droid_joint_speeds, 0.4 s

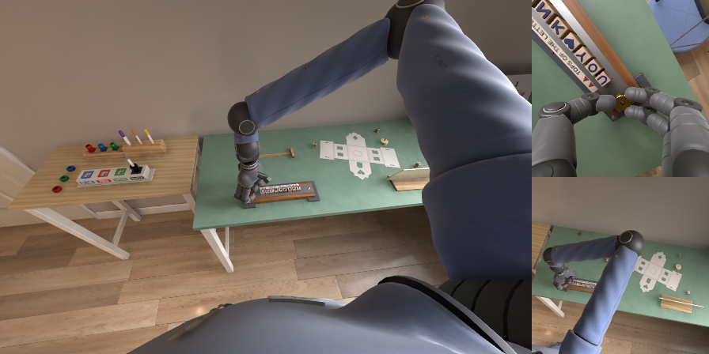R joints 100 20 -118 120 -65 -4 48, 584 -17 829, 0 0 -100, -75 67 0, 12, tips 0 -17 157, 15 16 159, -15 18 159. Torso joints 693. Base. Camera 132 -14 1502, 62 -8 -78, -14 -99 0

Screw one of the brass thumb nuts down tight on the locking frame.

[0.00, -0.01, -0.03, -0.01, 0.03, -0.01, -0.11, 0.89, 0.000, -0.018, 0.006, 0.000, 0.015, 0.006, 0.000, 0.015, 0.005, 0.009, 0.000, 0.000, 0.000]
